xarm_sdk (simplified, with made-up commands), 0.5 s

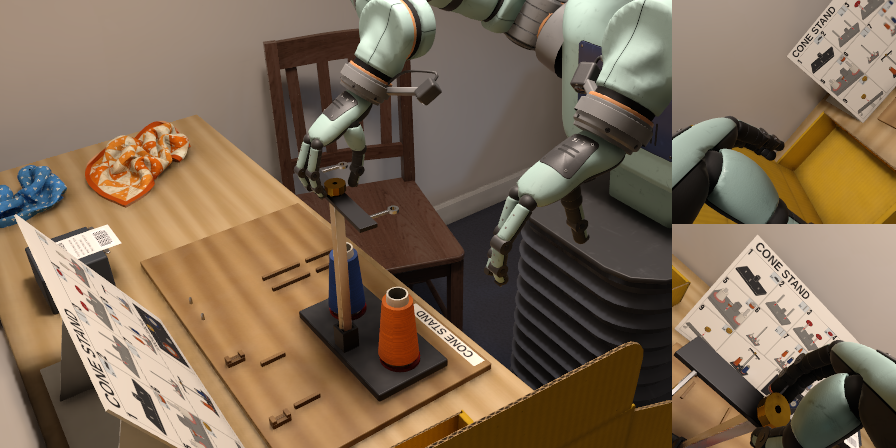R 552 -40 300, 0 0 -100, 100 -6 0, 32, tips 13 17 105, 20 62 105, 6 62 105. L 500 270 359, 0 0 -100, -100 0 0, 81, tips 13 10 103, 18 -89 104, 3 -90 105. Base. Camera 892 671 747, -36 -76 -54, -88 46 -6
right.set_servo_cartesian([552.2, -39.9, 299.8, 179.9, -0.1, 86.3])
right.set_gripper_position(341)
right.move_thumb(12.8, 16.7, 104.5)
right.move_index(19.7, 61.6, 105.3)
right.move_middle(5.6, 61.6, 105.2)
left.set_servo_cartesian([499.9, 269.6, 359.4, 179.9, 0.0, -90.0])
left.set_gripper_position(850)
left.move_thumb(12.7, 10.3, 103.3)
left.move_index(17.8, -89.0, 104.3)
left.move_middle(3.4, -89.5, 105.2)
base.move(0.0, 0.0, 0.0)

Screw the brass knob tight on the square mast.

right.set_servo_cartesian([553.4, -40.9, 299.8, 180.0, -0.3, 143.7])
right.set_gripper_position(338)
right.move_thumb(13.0, 16.3, 104.5)
right.move_index(20.2, 61.3, 105.3)
right.move_middle(5.5, 61.7, 105.2)
left.set_servo_cartesian([499.7, 269.3, 359.5, 179.9, 0.0, -90.0])
base.move(0.0, 0.1, 0.0)
